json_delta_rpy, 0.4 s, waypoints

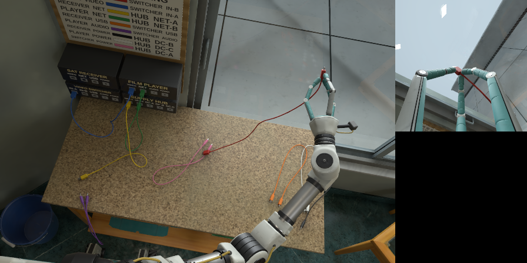R 706 -716 545, 100 0 7, 7 4 -100, 13, tips 0 -22 200, 8 3 200, -7 5 200. Base. Camera 22 -302 1419, 45 -3 -89, 11 -99 8

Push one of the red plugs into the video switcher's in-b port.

{"arm": {"position": {"x": -22.0, "y": 62.7, "z": 30.7}, "rotation": {"roll": 0.0, "pitch": 0.0, "yaw": 4.4}, "grip": 0.05, "index": {"index_x": -12.6, "index_y": -1.6, "index_z": -4.0}, "middle": {"middle_x": 12.6, "middle_y": -2.1, "middle_z": -4.1}}, "base": {"forward": 0.1, "left": 0.1, "turn_left": 0.0}}
